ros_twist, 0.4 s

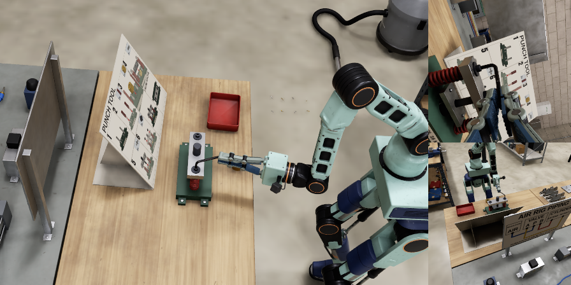R 594 44 1053, 97 -22 -2, 2 2 100, 6. Base. Camera 739 1086 2410, -6 -63 -77, -100 0 8

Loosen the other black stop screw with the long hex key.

twist: {linear: {x: 0.016, y: -0.041, z: 0.000}, angular: {x: -0.01, y: 0.00, z: 0.48}}
gripper: {position: 0.000}
cmd_vel: {linear: {x: 0.000, y: 0.000}, angular: {z: 0.000}}
